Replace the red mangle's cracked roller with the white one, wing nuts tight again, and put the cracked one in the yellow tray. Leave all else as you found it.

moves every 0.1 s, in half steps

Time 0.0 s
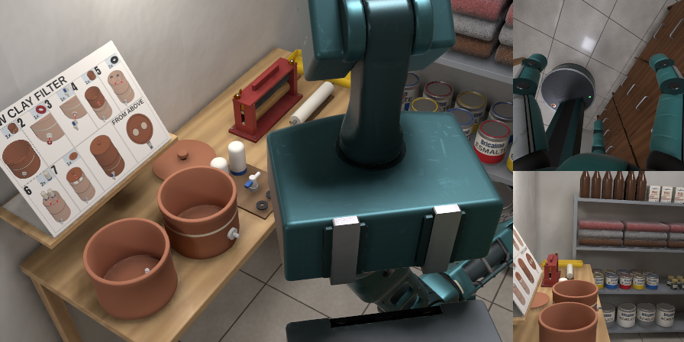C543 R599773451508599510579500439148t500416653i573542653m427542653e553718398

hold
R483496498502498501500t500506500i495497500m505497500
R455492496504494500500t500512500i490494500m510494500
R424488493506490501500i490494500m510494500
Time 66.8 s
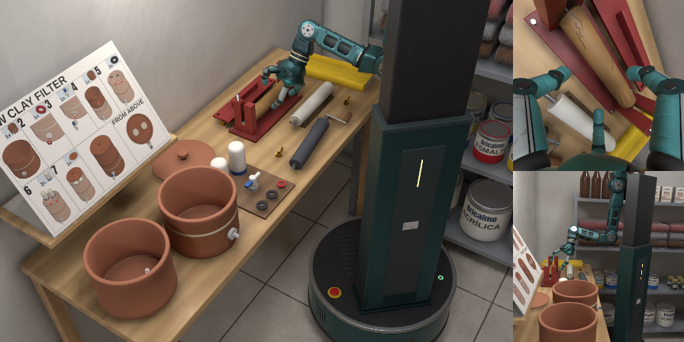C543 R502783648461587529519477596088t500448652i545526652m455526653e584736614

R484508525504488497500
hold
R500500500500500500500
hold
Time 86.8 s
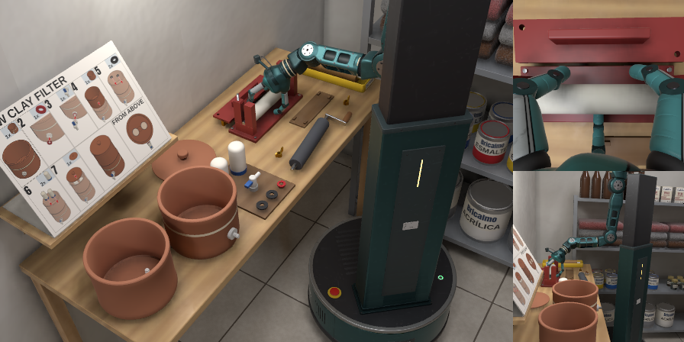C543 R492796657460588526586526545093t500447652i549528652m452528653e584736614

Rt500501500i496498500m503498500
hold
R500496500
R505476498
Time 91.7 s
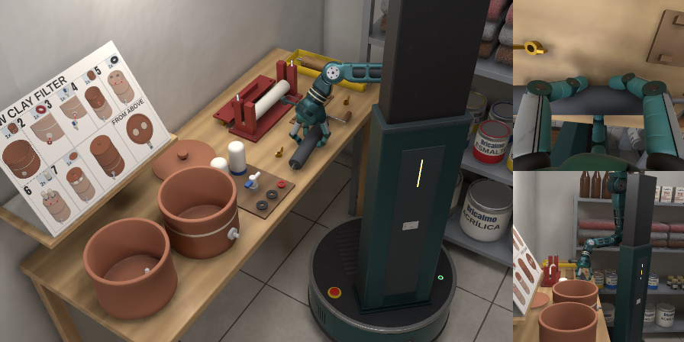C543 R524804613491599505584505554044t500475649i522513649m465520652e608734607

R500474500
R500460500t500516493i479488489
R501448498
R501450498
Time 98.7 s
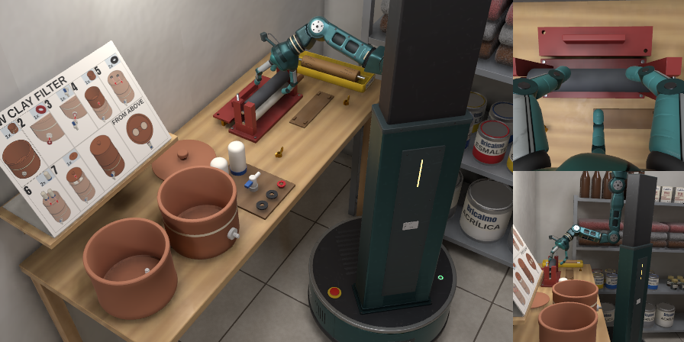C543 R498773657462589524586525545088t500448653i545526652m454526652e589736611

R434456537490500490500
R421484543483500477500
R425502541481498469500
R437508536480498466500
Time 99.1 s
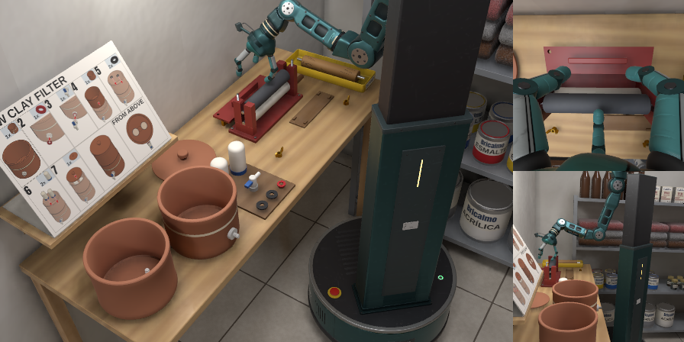C543 R483771665477596513589515543088t500448653i545526652m454526652e568733625

R447512530481500469500
R452514526482500470500
R464516519487500474500
R474516513489500483500
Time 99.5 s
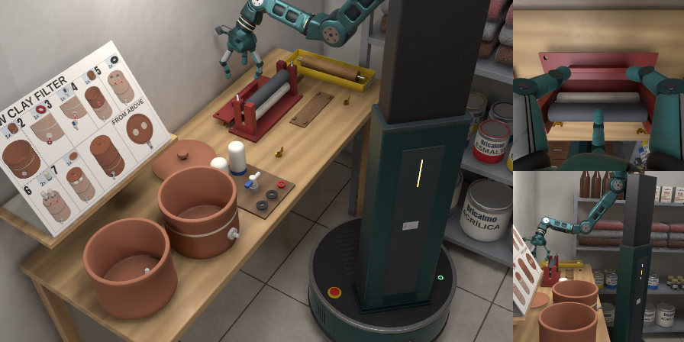C543 R475774669498600502591501542088t500448653i545526652m454526652e548721638

R488512505493500492500
hold
hold
hold
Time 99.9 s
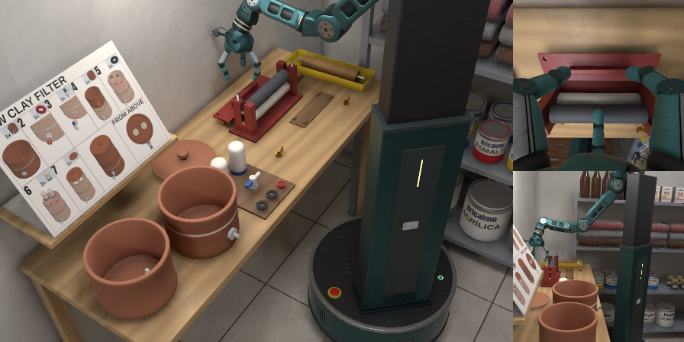C543 R474775669500600500591500542088t500448653i545526652m454526652e545718640

Rt500503500i498499500m503499500
Rt500508500i493496500m507496500
Rt500512500i490494500m511494500
Rt500512500i490494500m510494500
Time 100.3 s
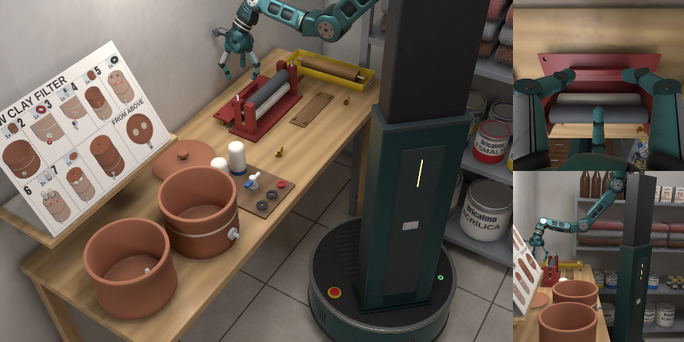C543 R474775670500600500591500542075t500455653i540523652m460523652e545719640

R502498501t500512500i490494500m510494500
Rt500512500i490494500m510494500
Rt500512500i490494500m510494500
Rt500506500i495497500m509495500
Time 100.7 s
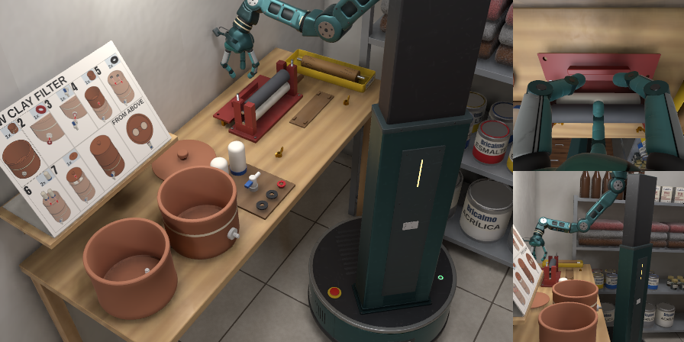C543 R474775670500600500591500542044t500471653i527515652m473516652e545719640

Rt500504500i496498500m504497500
Rt500502499m502499499
R500504500t500508497i492495497m507496497
R500524500t500501500i499499500m501499500
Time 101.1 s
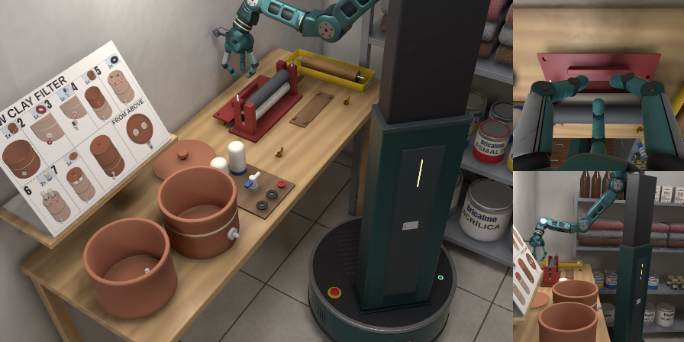C543 R474776670500600500591500542032t500477651i522513651m479512651e545719640

R499546502t500504499i495497498m506497498
R501556503501500498500t500496502i502501502m498501502
R501554503i501501501
R500552500t500497501
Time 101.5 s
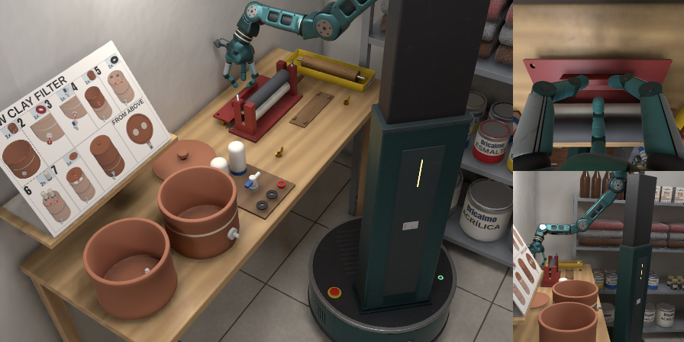C543 R474787670501600500591499542034t500474653i522513652m478513652e544718641

R500548500
R500544500
R500538500
R500524500
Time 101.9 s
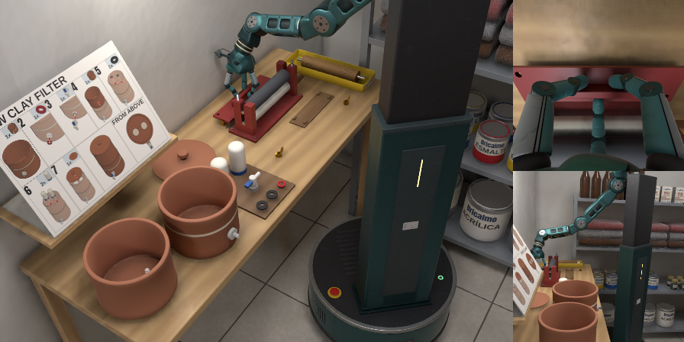C543 R474795670501600500591499542035t500474653i522513652m478513653e541715642

hold
hold
hold
Rt500503500i498499500m503498500
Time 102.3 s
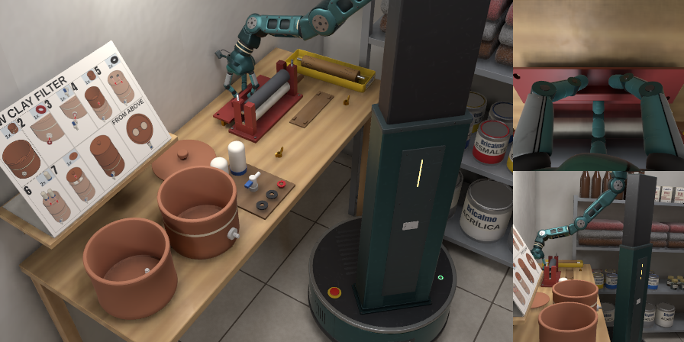C543 R474796670500600500591500542035t500474653i522513652m478513653e541715643

Rt500509500i493496500m508496500
Rt500505500i497498500m503498500
Rt500507497i491495496m510494496
Rt500513493i482490490m519489489
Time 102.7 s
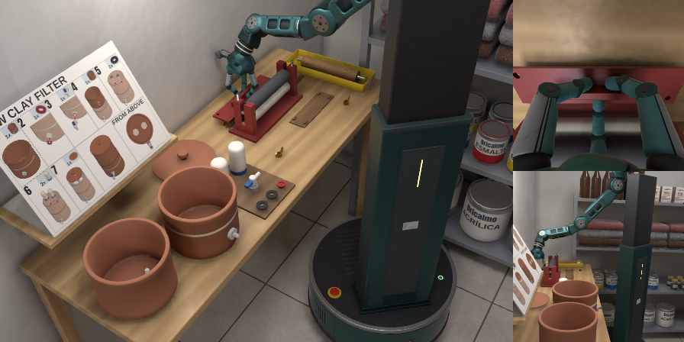C543 R474796670500600500591500542023t500481652i518510652m482510653e541715643

Rt500521488i473485482m528484481
R500496500t500514493i482490489m521488487
R499484502t500508496i487493492m520488488
R497468501m522488487
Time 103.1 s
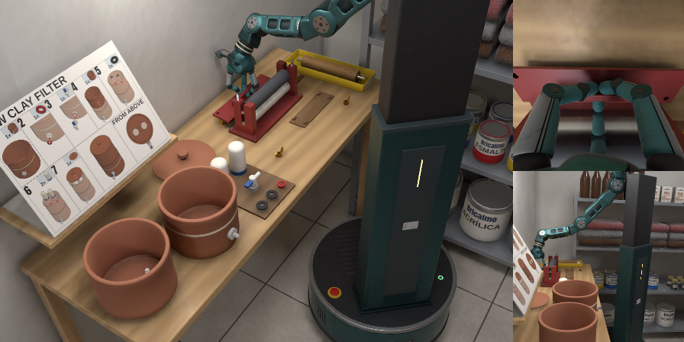C543 R474795670500600500591500542010t500490647i509505648m483510652e542715642

R497446501t500508496i486492491m525486484
R501426498t500510494i484491488m527484481
R503418499t500512493i482490486m529483479
R500420500t500511493
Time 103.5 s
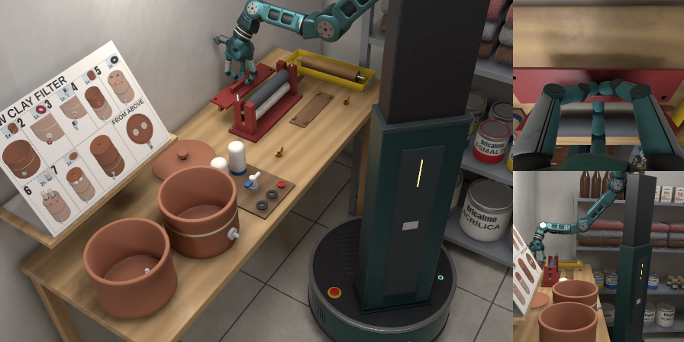C543 R474780670500600500591500542008t500492647i508505647m482510652e545718640

R500434500i483490487
R500448500
R500470500
R500486500
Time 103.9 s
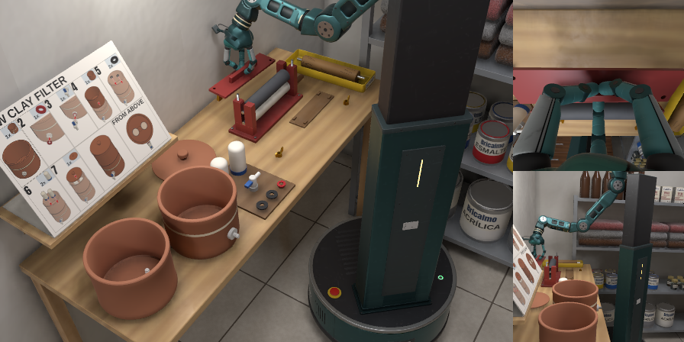C543 R474772670500600500591500542008t500492647i508504647m482510652e545718640

hold
hold
R504476497
R511454492499500497500
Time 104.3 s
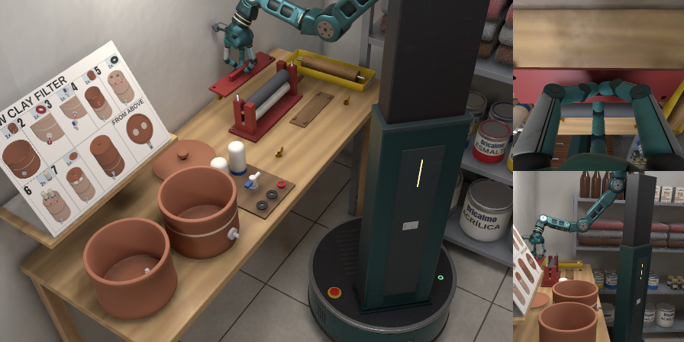C543 R474771670500600500591500542008t500492647i508504647m482510652e545718640

R528438479498498495500
R546434466498498492500
R562442454499498490500
R568456451499496490500
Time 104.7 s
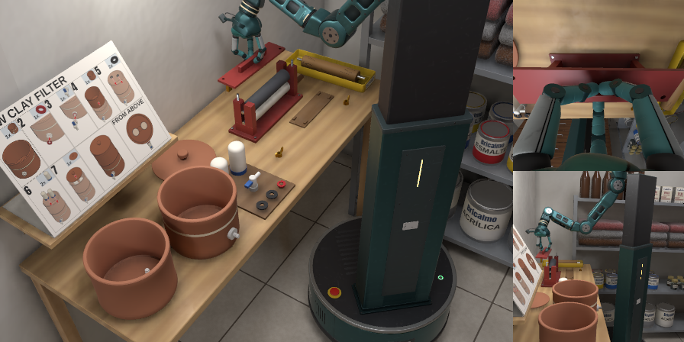C543 R484758663506600500590495543008t500492646i508504647m482510652e548722637

R561484456499496493500
R545506468498498495500
R526526482
R508530493499500497500
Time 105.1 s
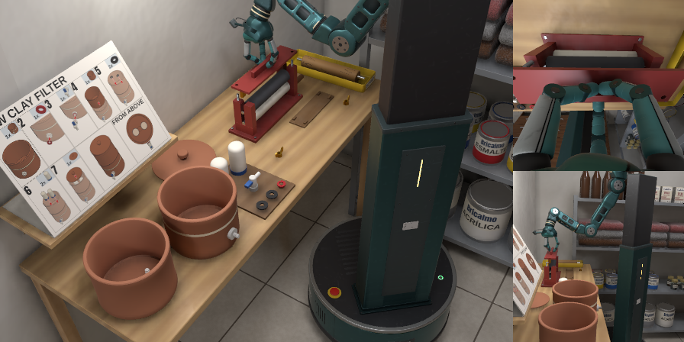C543 R492760657508600499589493544008t500492646i507504647m482510652e554726633

R501522498
hold
hold
hold
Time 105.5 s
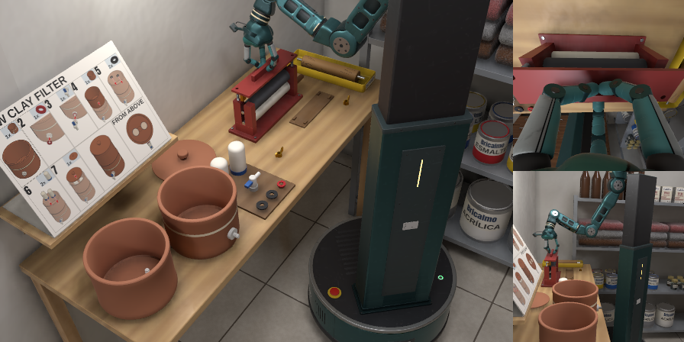C543 R492762657509600499589492544008t500492646i507504647m482510652e555727632

hold
hold
R500500500
R500504500499500497500
R503508499
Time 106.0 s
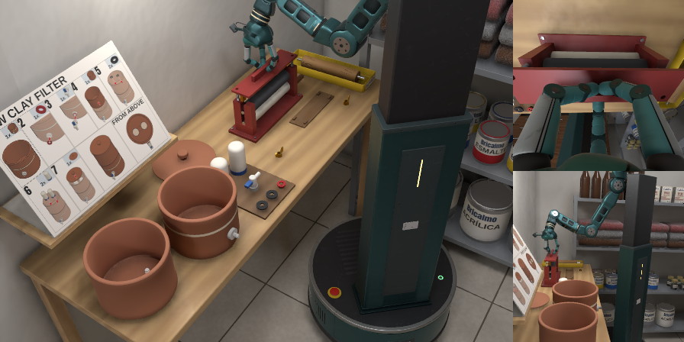C543 R492763657510600499589492544008t500492646i507504647m482510652e555727632

R500506500
R500506500
R500506500
R503508499
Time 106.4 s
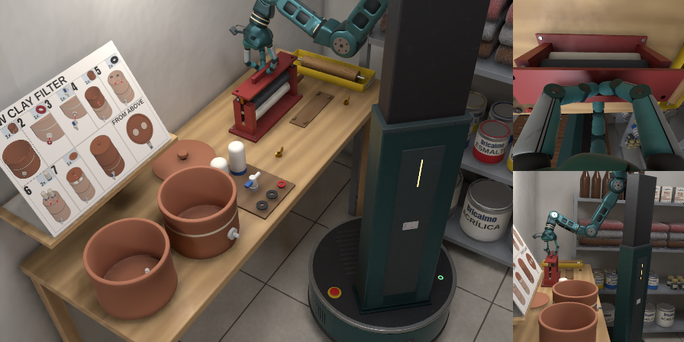C543 R492765657510599499589491544008t500492646i507504647m482510652e555727632

R503508499
R500506500
R500506500
R500506500
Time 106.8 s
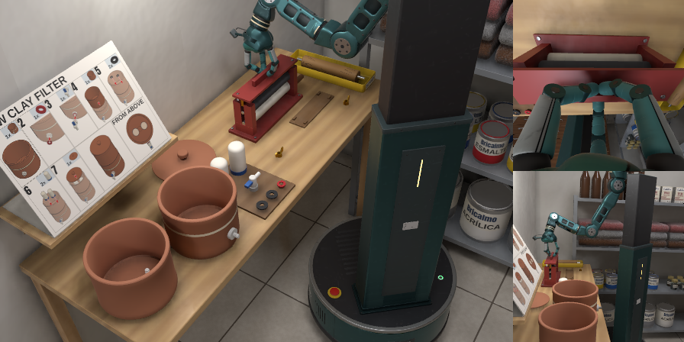C543 R492767657510599499589491544008t500492646i507504647m482510652e556727631

R501508498
R500508500
R502506501
R502506501
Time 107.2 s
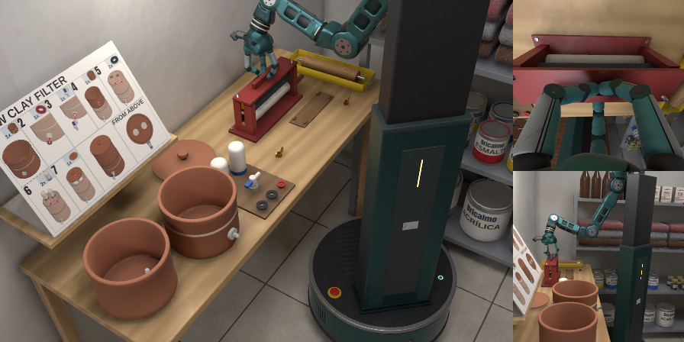C543 R492770657510599499589491545008t500492646i507504647m482510652e556728631

R501506498
hold
hold
R502498501
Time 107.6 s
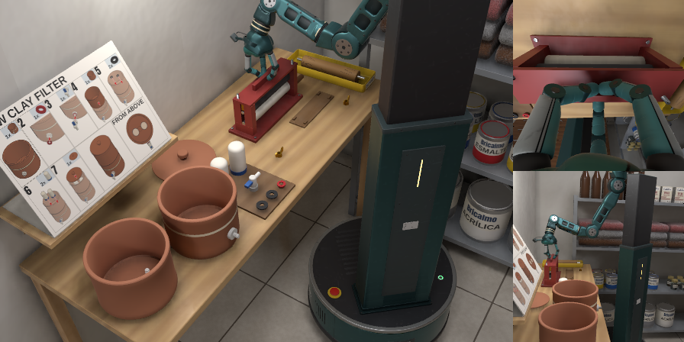C543 R492771657510600499589492544008t500492646i507504647m482510652e557728631

hold
R502502501t500506496i486492490m527485482
Rt500495501i499499498m514492491
R500500500t500481505i514508504m497502498
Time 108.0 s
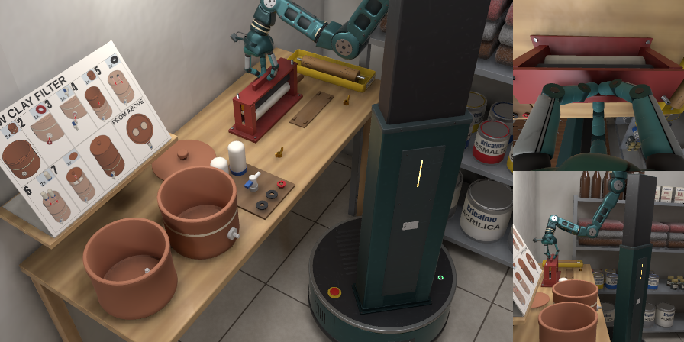C543 R492771657510600499589492544010t500490647i508504647m482511652e557728631

Rt500478506i520511506m491505500
Rt500477505i522513506m490506501
Rt500490502i513508503
Ri504503501m496502501
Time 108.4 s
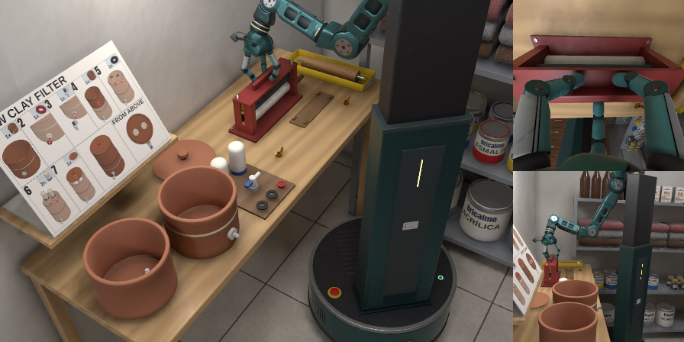C543 R492771657510600499589492544047t500468652i528516652m473515652e557728631

Rm499500500
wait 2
R503488499
R503464499t500500501
R503450486501500507500t500501500
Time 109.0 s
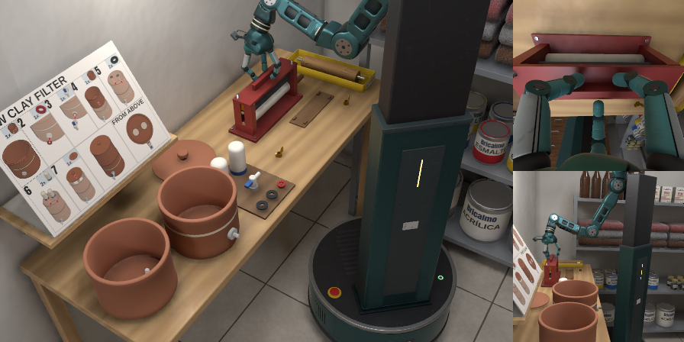C543 R493768657510599499589492544047t500468653i528516653m473516652e556727631

R507456458505500521500
R516480429506500531500
R521506409508500536500
R522526398506500535500
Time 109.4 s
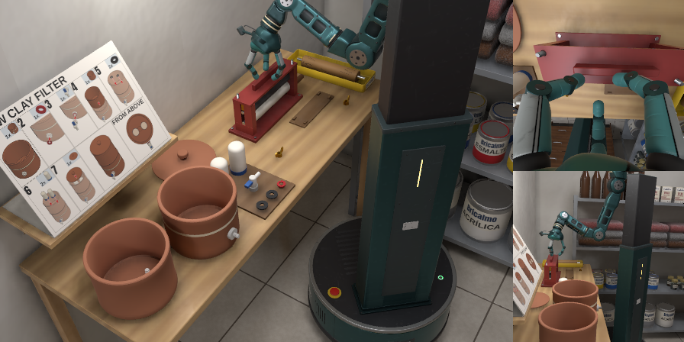C543 R494763645491600503589507544047t500469652i528516653m473516652e569733622

R521538395504502530500
R519546399502502522500
R517554402500502512500
R515558406499500502500
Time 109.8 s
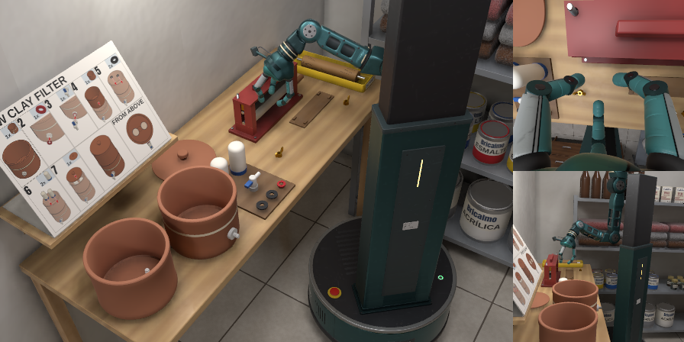C543 R498772623475597506588520543047t500469652i528516653m473516652e589736611

R515564410496500491500
R512570415494500481500
R509576425493502471500
R506572444493502471500
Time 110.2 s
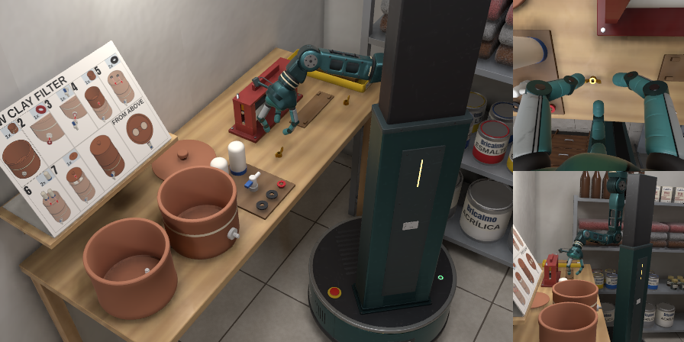C543 R501786606488599503590510543047t500469652i528516653m473516652e590736611

R502560467493500476500
R501540485495500484500
hold
R503502499
